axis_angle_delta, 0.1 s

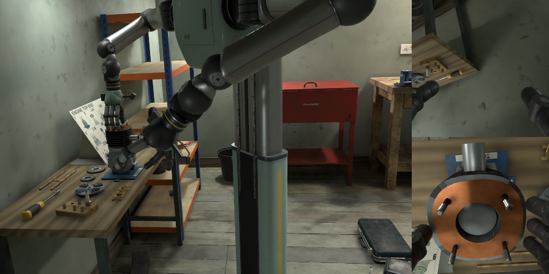R 253 -484 231, 0 1 -100, 64 77 1, 97, tips 0 -60 145, 23 53 147, 0 55 146, -23 53 147. L 472 233 293, 46 -54 -71, 88 38 28, 85, tips 0 52 145, 23 -103 129, 0 -51 147, -23 -102 129. Base. Camera 792 1063 596, -52 -81 -27, -84 55 -5

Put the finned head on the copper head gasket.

right position: 0.0 0.0 0.0; gripper: 11.2; thumb: 0.0 -0.8 0.0; index: 0.0 1.0 0.0; middle: 0.0 0.9 0.1; ring: 0.0 1.1 0.0
left position: 0.0 0.0 0.0; gripper: 8.6; thumb: 0.0 0.1 0.0; index: 0.0 0.0 0.0; middle: 0.0 0.0 0.0; ring: 0.0 0.1 0.0
base: 0.0 0.0 0.0
